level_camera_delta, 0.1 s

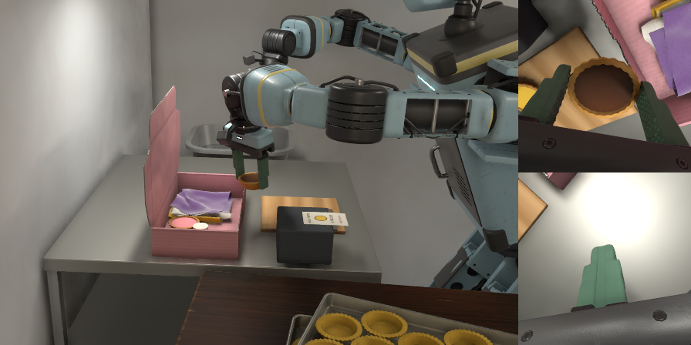R 6 406 1519, -26 91 -33, -80 -1 60, 0. L -2 466 1216, 10 99 10, -70 0 71, 64. Base. Camera 580, 1 35 94, 100 -3 0

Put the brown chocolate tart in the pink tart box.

R500500500 L473502484500498500499 B500500500
